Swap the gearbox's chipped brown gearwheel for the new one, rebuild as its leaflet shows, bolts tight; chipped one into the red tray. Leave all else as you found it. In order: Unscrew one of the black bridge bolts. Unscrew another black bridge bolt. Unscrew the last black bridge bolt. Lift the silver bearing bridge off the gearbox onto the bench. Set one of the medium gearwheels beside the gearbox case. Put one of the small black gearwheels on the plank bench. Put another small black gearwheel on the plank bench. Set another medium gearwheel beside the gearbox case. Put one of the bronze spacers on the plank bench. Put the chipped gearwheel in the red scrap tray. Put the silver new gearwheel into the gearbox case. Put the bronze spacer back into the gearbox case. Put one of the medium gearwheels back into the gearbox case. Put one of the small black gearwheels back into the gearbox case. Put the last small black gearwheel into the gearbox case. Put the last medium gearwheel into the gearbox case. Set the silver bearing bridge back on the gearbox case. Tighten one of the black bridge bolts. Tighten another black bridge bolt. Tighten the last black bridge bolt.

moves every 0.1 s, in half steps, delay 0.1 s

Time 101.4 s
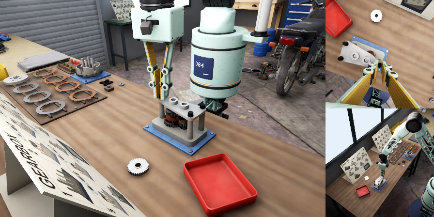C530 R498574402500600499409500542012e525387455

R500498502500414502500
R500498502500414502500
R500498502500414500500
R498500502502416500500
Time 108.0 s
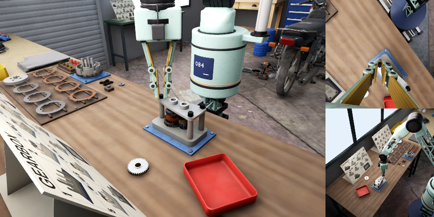C530 R498574402500600500600500507012e525387455

R500500500500416500500
R500500500500416500500
R500500500500414500500
R500500500500414500500
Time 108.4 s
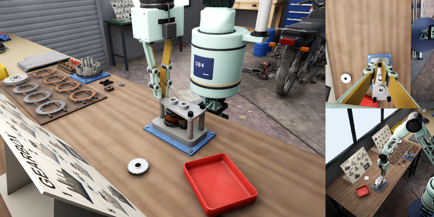C530 R498574402500600500577500564012e525387455

R500500500500414500500
R500500500500414500500
R500500500500414500500
R500500502500414500500
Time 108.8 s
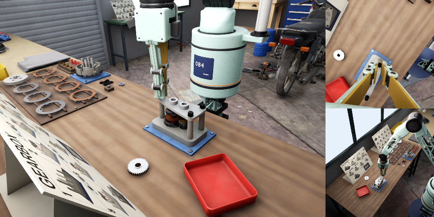C530 R498574402500600500525500597012e525387455

R500500502500416500500
R500500502500416500500
R500500502500414500500
R500500502500414500500
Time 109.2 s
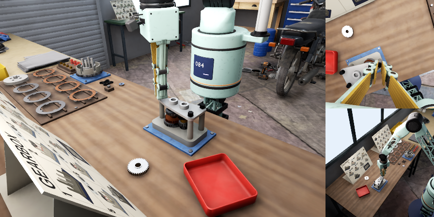C530 R498574402500600500465500594012e525387455

R500500502500414500500
R500500502500414500500
R500500502500414500500
R500500502500414502500
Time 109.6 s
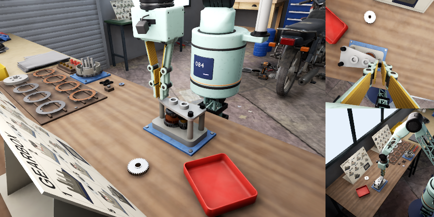C530 R498574402500600500417500555012e525387455

R500500502500416502500
R500500502500416500500
R500500502502414500500
R500500502502414500500
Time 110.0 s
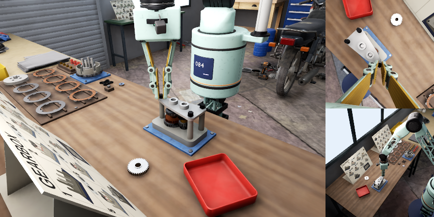C530 R498574402500600499400500497012e525387455

R498500502500414502500
R498500502500416500500
R498500502500416500500
R498500502502414502500
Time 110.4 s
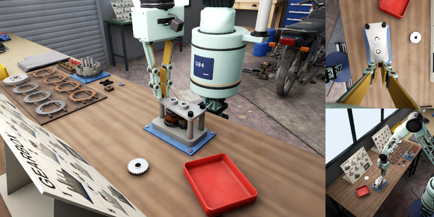C530 R498574402500600499420500440012e525387455

R498500502500414502500
R498500502500414502500
R498500502500414500500
R498500502502414500500
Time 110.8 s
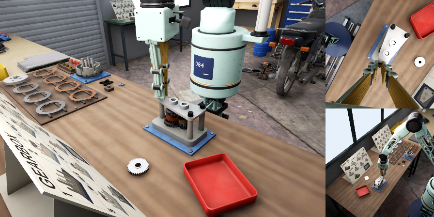C530 R498574402500600499470499405012e525387455

R498500502502414502500
R498500502500426502510
R498500502500456502500
hold
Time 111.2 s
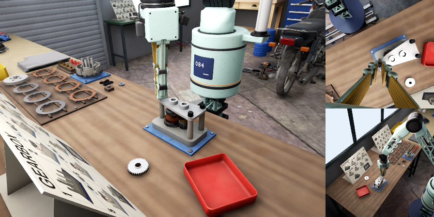C530 R498574402500600500526500403013e525387455

hold
R500500498500512500500
R500500498500542500500
R500500500500570500500
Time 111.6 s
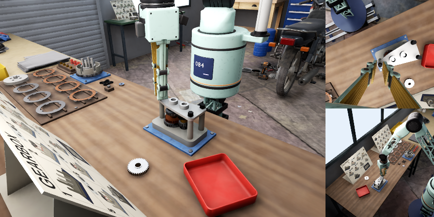C530 R498574402500600500522500403022e525387455

R500500502500584500500
R500500500500586500500
R500500500500586500500
R500500500500586500500
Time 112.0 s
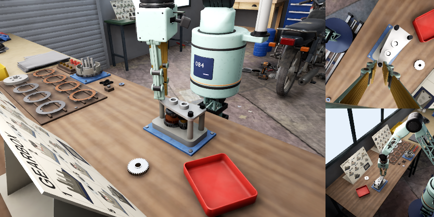C530 R498574402500600500464500407022e525387455

R500500500500586500500
R500500500500586500500
R500500500500586500500
R500500500500584500500
